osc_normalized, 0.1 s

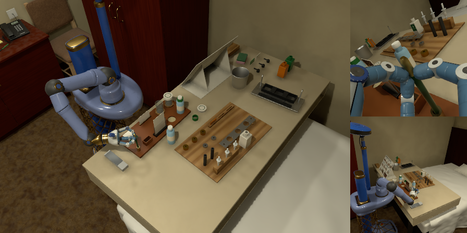R 438 -150 1011, 70 72 -3, 36 -39 -85, 5, tips 0 -8 132, 14 7 132, -7 2 132. Base. Camera 1343 -759 2332, -47 48 -74, 75 66 -5

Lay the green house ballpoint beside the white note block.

[0.003, 0.000, -0.013, 0.000, 0.000, 0.000, 1.00, 0.000, 0.000, 0.000, 0.000, 0.000, 0.000, 0.000, 0.000, 0.000, 0.000, 0.000, 0.000]
